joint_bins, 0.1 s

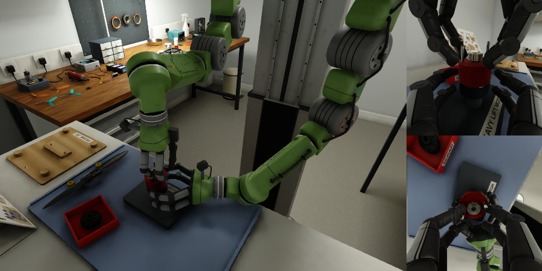R joints -10 -28 84 46 134 128 -56, 463 -134 132, 0 0 -100, -94 -34 0, 28, tips 19 -22 147, 18 22 147, -18 21 146, -18 -21 146. L joints -27 3 -11 75 133 -45 -26, 468 -148 75, 51 -86 0, -86 -51 0, 72, tips 19 44 146, 18 -44 146, -18 -43 147, -18 44 146. Torso joints 832. Base. Camera 784 212 549, -69 -46 -56, -56 83 0

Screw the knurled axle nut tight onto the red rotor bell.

128 126 128 129 126 130 87 55 128 128 128 128 128 128 128 128 128 128 128 128 128 129 127 126 130 127 126 147 128 128 128 128 128 128 128 128 128 128 128 128 130 128 128 128
